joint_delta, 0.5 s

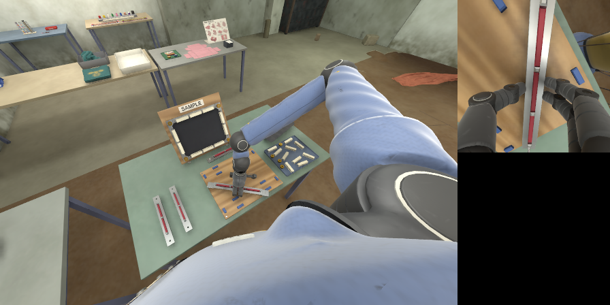R joints 82 46 -124 130 -61 -28 19, 447 -229 45, -1 1 -100, -86 51 2, 30, tips 0 -25 176, 15 28 178, -15 27 178. Torso joints 913. Base. Camera 126 -37 871, 56 -23 -80, -39 -92 0

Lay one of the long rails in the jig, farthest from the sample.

R532584470564498477176485t500519493i500486496m500486496 B500500500
